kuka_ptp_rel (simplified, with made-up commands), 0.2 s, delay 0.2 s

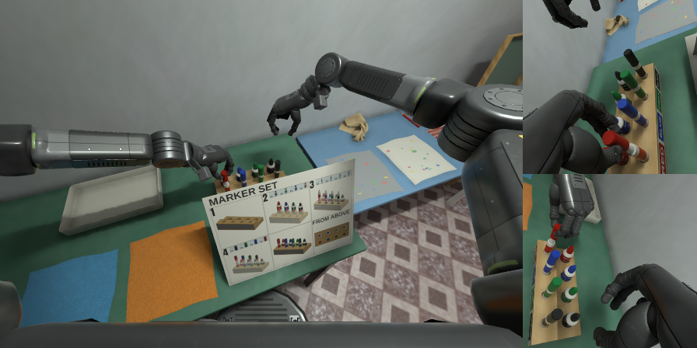R joints 92 26 -99 64 121 -55 -47, 577 -70 252, 0 0 -100, 25 97 0, 30, tips 15 24 125, 24 70 125, 6 69 125, -10 40 66, -22 39 59. L joints 94 46 -119 109 56 -29 42, 469 125 162, 4 -5 -100, -75 66 -7, 11, tips 15 -35 124, 24 -61 125, 6 -60 125, -10 -43 56, -22 -42 51. Torso joints 394. Base. Head 0 52. Camera 69 1 679, 61 0 -79, 0 -100 0

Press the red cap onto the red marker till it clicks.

R: GRIP(30.2)
L: PTP_REL {A1 -0.74, A2 -0.03, A3 0.15, A4 -0.28, A5 -0.78, A6 0.19, A7 0.28}
L: GRIP(0.0)
